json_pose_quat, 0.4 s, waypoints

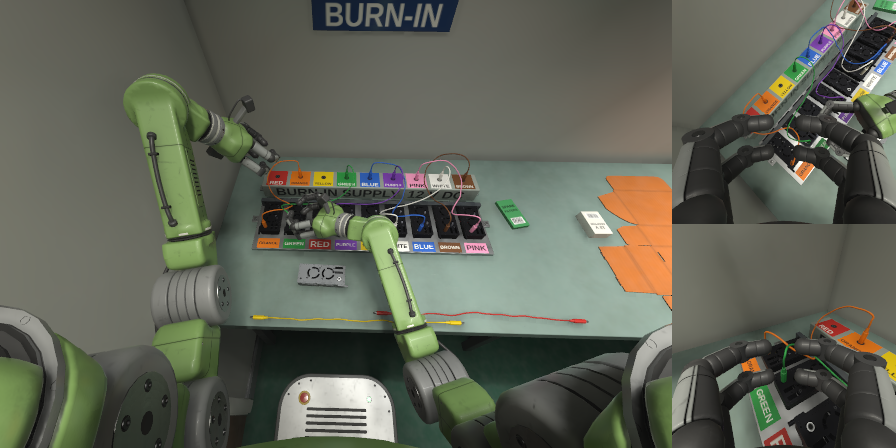R 550 124 128, 45 85 -28, 88 -47 2, 22, tips 18 -19 131, 18 18 130, -18 19 130, -18 -19 131. L 602 180 280, 46 -41 -79, -77 -63 -12, 20, tips 19 18 131, 18 -18 131, -18 -18 131, -18 18 131. Base. Camera 104 2 716, 57 1 -82, 2 -100 0
{"right": {"position": [0.550, 0.124, 0.128], "rotation": [0.304, -0.683, -0.418, -0.517], "gripper": 0.022, "thumb": [0.018, -0.019, 0.131], "index": [0.018, 0.018, 0.130], "middle": [-0.018, 0.019, 0.130], "ring": [-0.018, -0.019, 0.131]}, "left": {"position": [0.602, 0.180, 0.280], "rotation": [0.087, 0.846, -0.421, 0.316], "gripper": 0.020, "thumb": [0.019, 0.018, 0.131], "index": [0.018, -0.018, 0.131], "middle": [-0.018, -0.018, 0.131], "ring": [-0.018, 0.018, 0.131]}, "base": [0.000, 0.000, 0.000]}

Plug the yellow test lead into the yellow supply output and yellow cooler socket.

{"right": {"position": [0.523, -0.006, 0.123], "rotation": [0.207, -0.735, -0.544, -0.347], "gripper": 0.021, "middle": [-0.018, 0.019, 0.131], "ring": [-0.018, -0.018, 0.131]}, "left": {"position": [0.547, 0.180, 0.241], "rotation": [0.058, 0.814, -0.541, 0.201], "index": [0.018, -0.019, 0.131], "middle": [-0.018, -0.019, 0.131], "ring": [-0.018, 0.019, 0.131]}}
